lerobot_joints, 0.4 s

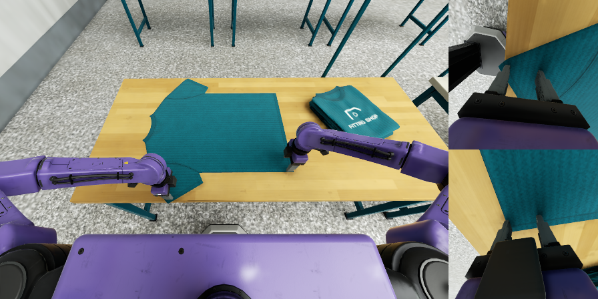R joints 86 63 65 110 -81 -75 -20, 437 -285 821, 0 0 -100, 100 1 0, 54. L joints 89 65 54 133 -96 -76 6, 316 219 821, 0 0 -100, 100 1 0, 54. Torso joints 791. Base. Head 0 60. Camera 117 0 1490, 50 0 -87, 0 -100 0
{"right_j1.pos": 85.9, "right_j2.pos": 63.3, "right_j3.pos": 64.8, "right_j4.pos": 109.8, "right_j5.pos": -81.4, "right_j6.pos": -75.1, "right_j7.pos": -19.6, "right_grip.pos": 57, "left_j1.pos": 88.9, "left_j2.pos": 65.0, "left_j3.pos": 53.9, "left_j4.pos": 133.3, "left_j5.pos": -96.3, "left_j6.pos": -75.7, "left_j7.pos": 6.3, "left_grip.pos": 57, "t1.pos": 791.4, "forward.pos": 0.0, "left.pos": 0.0, "turn_left.pos": 0.0, "pan.pos": 0.0, "tilt.pos": 60.0}

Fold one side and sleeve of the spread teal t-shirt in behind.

{"right_j1.pos": 85.0, "right_j2.pos": 62.5, "right_j3.pos": 64.4, "right_j4.pos": 108.7, "right_j5.pos": -82.4, "right_j6.pos": -73.7, "right_j7.pos": -20.0, "right_grip.pos": 57, "left_j1.pos": 88.0, "left_j2.pos": 64.4, "left_j3.pos": 53.4, "left_j4.pos": 132.4, "left_j5.pos": -97.7, "left_j6.pos": -74.4, "left_j7.pos": 6.2, "left_grip.pos": 57, "t1.pos": 791.4, "forward.pos": 0.0, "left.pos": 0.0, "turn_left.pos": 0.0, "pan.pos": 0.0, "tilt.pos": 60.0}
